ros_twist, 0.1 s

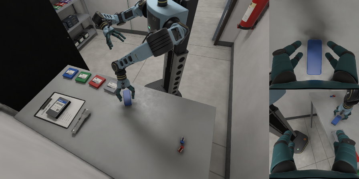R 390 -50 227, -33 70 -63, 87 49 9, 112, tips 19 -66 131, 19 66 131, -19 66 131, -19 -66 131. L 469 332 60, 8 45 -89, 98 -19 0, 66, tips 19 41 131, 19 -41 131, -19 -41 131, -19 41 131. Camera 497 807 753, -11 -59 -80, -93 34 -12

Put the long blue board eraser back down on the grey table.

right_twist: {linear: {x: 0.000, y: 0.000, z: 0.000}, angular: {x: 0.00, y: 0.00, z: 0.00}}
right_gripper: {position: 0.112}
right_thumb: {thumb_x: 0.000, thumb_y: 0.000, thumb_z: 0.000}
right_index: {index_x: 0.000, index_y: 0.000, index_z: 0.000}
right_middle: {middle_x: 0.000, middle_y: 0.000, middle_z: 0.000}
right_ring: {ring_x: 0.000, ring_y: 0.000, ring_z: 0.000}
left_twist: {linear: {x: -0.109, y: -0.023, z: 0.170}, angular: {x: 0.00, y: 0.00, z: 0.00}}
left_gripper: {position: 0.074}
left_thumb: {thumb_x: 0.000, thumb_y: 0.021, thumb_z: 0.000}
left_index: {index_x: 0.000, index_y: -0.030, index_z: 0.000}
left_middle: {middle_x: 0.000, middle_y: -0.028, middle_z: 0.000}
left_ring: {ring_x: 0.000, ring_y: 0.028, ring_z: 0.000}
